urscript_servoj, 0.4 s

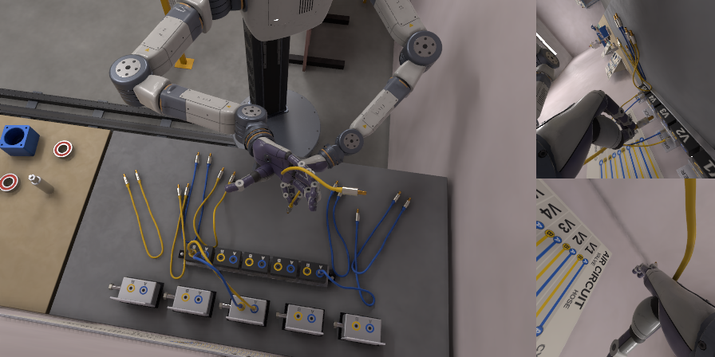R joints 95 53 -88 99 -22 -48 9, 729 -299 486, 72 -60 36, 58 80 17, 96, tips 15 -36 107, 21 129 108, 4 130 109, -13 130 105, -30 124 84. L joints 77 11 -99 73 6 13 -13, 629 -195 136, 76 -61 -21, 64 77 5, 0, tips 15 -36 125, 23 -45 124, 7 -51 126, -10 -41 61, -22 -40 56. Torso joints 709. Base. Camera 962 -377 1184, -36 12 -92, 34 94 -1
servoj([1.6566, 0.9202, -1.5317, 1.7325, -0.3842, -0.8405, 0.1571]) # right
rq_move(0) # right
set_thumb([0.015, -0.036, 0.107]) # right
set_index([0.021, 0.129, 0.108]) # right
set_middle([0.004, 0.130, 0.109]) # right
set_ring([-0.013, 0.130, 0.105]) # right
set_little([-0.030, 0.124, 0.084]) # right
servoj([1.3470, 0.1953, -1.7360, 1.2794, 0.1037, 0.2192, -0.2190]) # left
rq_move(255) # left
set_thumb([0.015, -0.036, 0.125]) # left
set_index([0.023, -0.045, 0.124]) # left
set_middle([0.007, -0.051, 0.126]) # left
set_ring([-0.010, -0.041, 0.061]) # left
set_little([-0.022, -0.040, 0.056]) # left
set_torso([0.709])
set_base([0.000, 0.000, 0.0000])

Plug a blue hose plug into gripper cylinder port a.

servoj([1.6761, 0.9201, -1.5249, 1.7278, -0.3530, -0.8304, 0.1360]) # right
set_index([0.021, 0.130, 0.107]) # right
set_little([-0.030, 0.123, 0.085]) # right
servoj([1.3460, 0.1956, -1.7351, 1.2797, 0.1035, 0.2190, -0.2198]) # left
set_thumb([0.016, -0.045, 0.122]) # left
set_index([0.023, -0.043, 0.123]) # left
set_middle([0.006, -0.045, 0.123]) # left
set_ring([-0.010, -0.041, 0.062]) # left
set_little([-0.021, -0.040, 0.055]) # left
